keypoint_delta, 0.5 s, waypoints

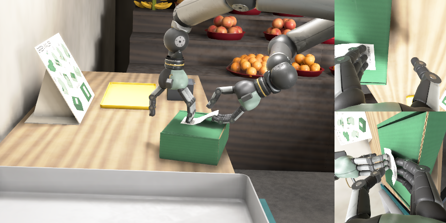R 164 408 1498, -82 54 20, 52 84 -14, 23, tips 0 -21 145, 23 19 147, 0 20 147, -23 18 146. L 29 431 1521, -3 100 0, -97 -3 24, 103, tips 0 60 145, 23 -61 146, 0 -61 146, -23 -62 146. Base. Camera 1309, 1 27 96, 100 -4 0

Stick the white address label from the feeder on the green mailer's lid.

R513498497502505499497497500t500500500i500500499m500497499r500500500 L502507499508497498481501505t500500500i500503501m500504501r500506501 B500500500
